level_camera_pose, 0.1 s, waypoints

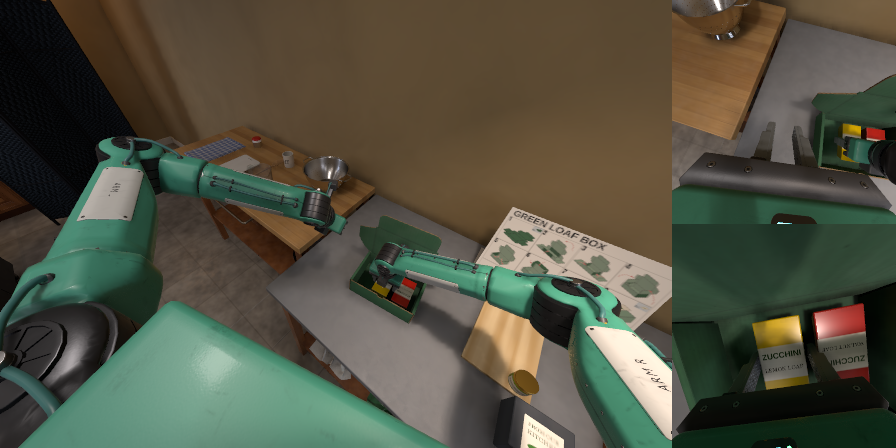R 181 744 429, 11 98 17, 84 0 -55, 66. L -4 538 524, 23 82 52, 85 9 -52, 26. Base. Head 24 45. Camera 774, 0 71 70, 100 0 0
R545686357511598517584500445066 L499634381523582552585509448026 B500500500 E500500

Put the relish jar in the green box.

R543673356511598517584501445071
